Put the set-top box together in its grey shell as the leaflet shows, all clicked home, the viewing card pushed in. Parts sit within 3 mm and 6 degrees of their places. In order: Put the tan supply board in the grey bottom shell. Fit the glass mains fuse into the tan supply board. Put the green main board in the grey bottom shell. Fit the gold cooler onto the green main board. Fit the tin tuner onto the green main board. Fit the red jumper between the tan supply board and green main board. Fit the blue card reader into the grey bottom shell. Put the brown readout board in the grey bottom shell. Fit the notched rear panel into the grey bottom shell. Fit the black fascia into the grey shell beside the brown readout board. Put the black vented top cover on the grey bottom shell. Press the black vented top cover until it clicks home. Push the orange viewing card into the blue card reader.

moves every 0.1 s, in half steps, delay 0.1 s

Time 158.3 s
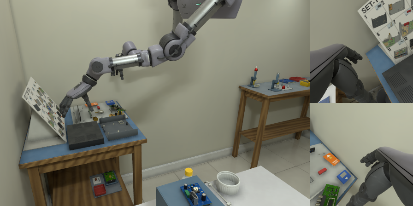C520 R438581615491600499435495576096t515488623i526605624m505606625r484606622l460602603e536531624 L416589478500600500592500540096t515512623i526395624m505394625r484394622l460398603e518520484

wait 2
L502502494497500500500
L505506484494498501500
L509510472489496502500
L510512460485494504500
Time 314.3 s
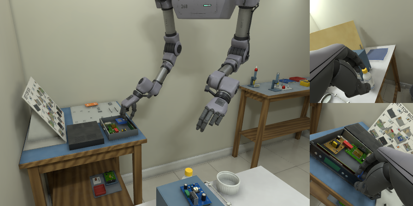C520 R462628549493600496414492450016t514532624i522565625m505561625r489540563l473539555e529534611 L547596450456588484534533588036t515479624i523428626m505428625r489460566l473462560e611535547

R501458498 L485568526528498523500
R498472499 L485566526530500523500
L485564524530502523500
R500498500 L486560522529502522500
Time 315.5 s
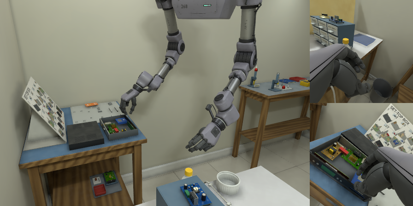C520 R462620549493600496414492450015t515532624i522562625m505561625r489540566l473538559e534532613 L540621461431571515527506596036t515479624i523428626m505428625r489460566l473462560e614539531

B517497471
B523496460
B529495449
B534494439
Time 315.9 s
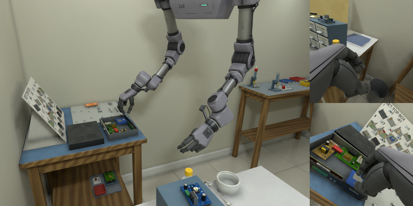C520 R457620552493600497410492457015t515532624i522562625m505561625r489540566l473538559e534532611 L529621459432571520534506594036t515479624i523428626m505428625r489460566l473462560e608539524

B539492432
B542491426
B544491421
B545491419
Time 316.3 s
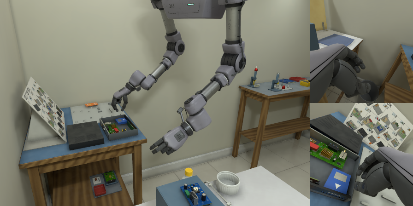C520 R446620562492600498404492475015t515532624i522562625m505561625r489540566l473538559e532532605 L499621457437571533551506586036t515479624i523428626m505428625r489460566l473462560e588539506

B546491419
B546490419
B544491422
L502500501 B541492427
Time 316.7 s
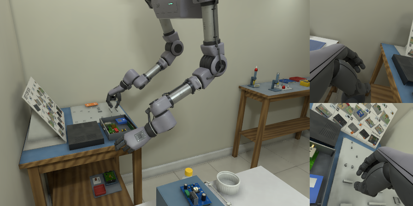C520 R435620576492600500400492498015t515532624i522562625m505561625r489540566l473538559e529532598 L462621462446571546570506571036t515479624i523428626m505428625r489460566l473462560e560539489

B537493433
B532494443
B527495452
B521496462
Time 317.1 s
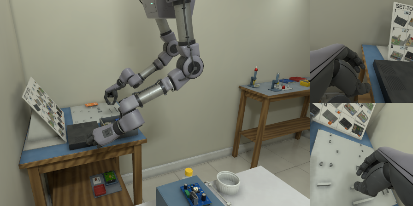C520 R429620590492600501402492517015t515532624i522562625m505561625r489540566l473538559e526532593 L433621473456571556582506557036t515479624i523428626m505428625r489460566l473462560e535539480

B514497475
B508499486
hold
hold
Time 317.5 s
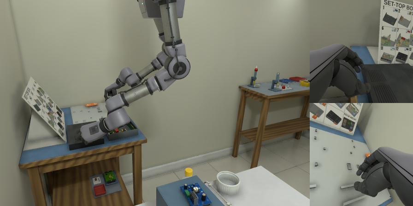C520 R427620597492600502404492525015t515532624i522562625m505561625r489540566l473538559e524532592 L421621480461571559587506550036t515479624i523428626m505428625r489460566l473462560e523539478

hold
hold
hold
hold
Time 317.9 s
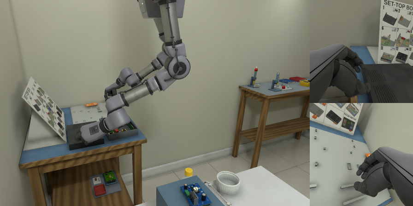C520 R427620596492600502404492525015t515532624i522562625m505561625r489540566l473538559e524532592 L422621479461571559587506550036t515479624i523428626m505428625r489460566l473462560e524539478

R482494484494488505500t500497500i500503500m500503500
R462486467489478512500t500494500i501506500m500507500
R450482453487472518500t500491500i501509500m500510500
R450484447487472518500t500492500i501508500m500508500
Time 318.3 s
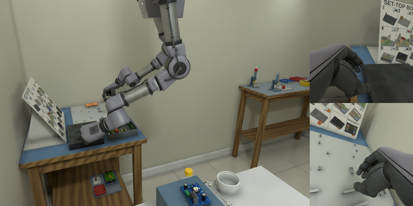C520 R424618593489599498402489518020t515530624i522564625m505564625r489540566l473538559e522533591 L422621479461571559587506550036t515479624i523428626m505428625r489460566l473462560e523539478

R450488440488472516500m500505500
R447490430489470514500t500497500
R446494419490470510500
R446498415489470504500
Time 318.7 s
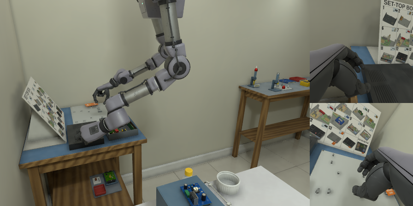C520 R413616580479597486402479500035t515522624i523572625m505572625r489540566l473538559e517535586 L422621480461571559587506550036t515479624i523428626m505428625r489460566l473462560e523539478

R449506412486472499500
R454512415480474493500
R460516420476476489500
R469516432471478488500
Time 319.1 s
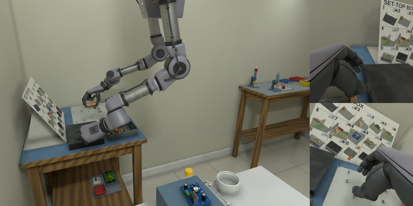C520 R402617562482594472404477483036t515521624i523572625m505572625r489540566l473538559e505539582 L422621479461571559587506550036t515479624i523428626m505428625r489460566l473462560e524539478

R476518439470482490500
R479520444470484490500
R484528451473488492500
R488532463478490493500
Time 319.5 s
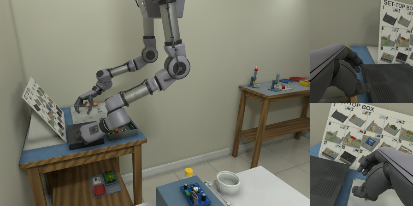C520 R396620547493587452406479475036t515521624i523572625m505572625r489540566l473538559e490541583 L422621480461571559587506550036t515479624i523428626m505428625r489460566l473462560e523539478

R494526481
hold
R504504501498500499500
hold
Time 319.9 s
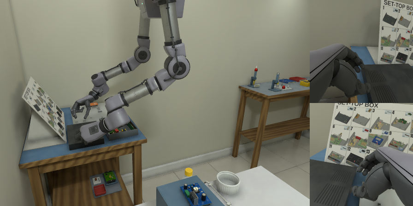C520 R394624542497582443406478473036t515521624i523572625m505572625r489540566l473538559e481541584 L422621479461571559587506550036t515479624i523428626m505428625r489460566l473462560e523539478

hold
R500510500 L499516502
R502520501 L500534503
R500526500 L499544504
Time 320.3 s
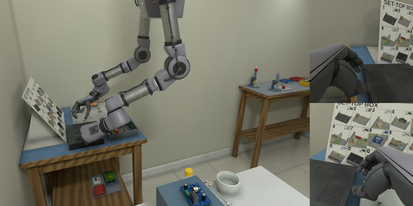C520 R395625542498582443406478473036t515521624i523572625m505572625r489540566l473538559e481541584 L422622480461571559587506550036t515479624i523428626m505428625r489460566l473462560e523539477

R500528500 L499544504
R501532498 L500542503
R501534498 L499538502
R504528495 L498528503
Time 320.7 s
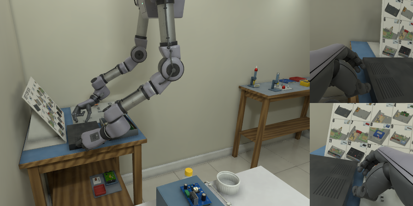C520 R395631542498582443406478473036t515521624i523572625m505572625r489540566l473538559e475540585 L422631481461570559587506550036t515479624i523428626m505428625r489460566l473462560e516540473

R503514492 L496514509
R506506489 L496506512
R507502488 L496502512
L496500509
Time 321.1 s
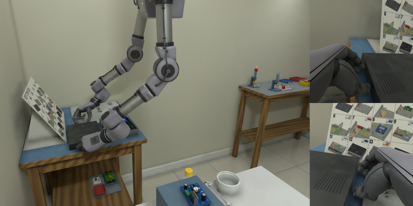C520 R396634541497582443406478473036t515521624i523572625m505572625r489540566l473538559e470539584 L421635482461571559587506550036t515478624i523428626m505428625r489460566l473462560e512540472

hold
R506500492500498500500
hold
hold
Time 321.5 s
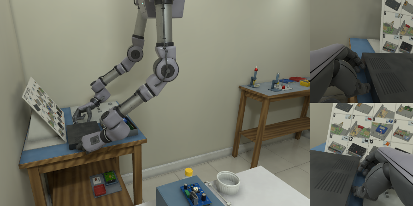C520 R396634541497582443406478473036t514522624i523572625m505572625r489540566l473538559e471539584 L421635482461571559586506550036t514478624i523428625m505428625r489460566l473462560e512540472

R504492491498498499500 L497492508
R504482491t501499501i500500501 L497480508
R504464491 L497462508t501500500
R506448492 L498448509
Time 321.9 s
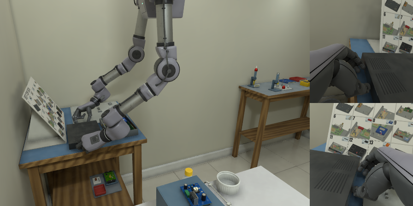C520 R396633541497582443406478473036t515521624i523572625m505572625r489540566l473538559e473540584 L421633482461571559586506550036t514479624i523428625m505428625r489460566l473462560e513540473

R515442496 L508442513
R528446503i500501500 L520444520t502501500
R551464516 L545462534
R568484526498496499500t502500500 L565482544502500501500
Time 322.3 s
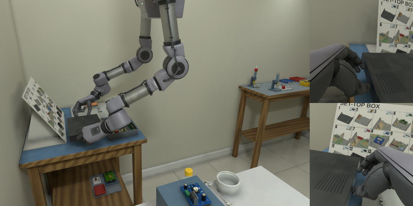C520 R398622542497583444406478473036t515521625i523572626m505572625r489540566l473538559e486541583 L423623483461571559586506550036t514479624i523428625m505428625r489460566l473462560e524538480

R580496533i500502500 L577494550502498501500
R580498533497496500500 L577498550
R582498531497496500500 L577498550
R585500534t502499500 L580498550502500501500
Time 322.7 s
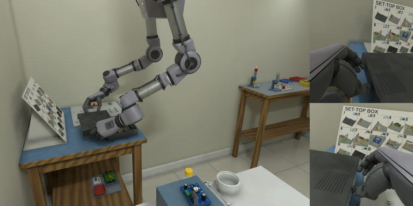C520 R412620549498583444407478472036t514522625i523572625m505572625r489540566l473538559e501540590 L438621491460571558586506551036t515479624i523428625m505428625r489460566l473462560e537534487

R582500534498496499500 L580498550502498501500
R580502533t503499499 L577500550
R573506530 L568504546
R563510522496496499500 L557508538
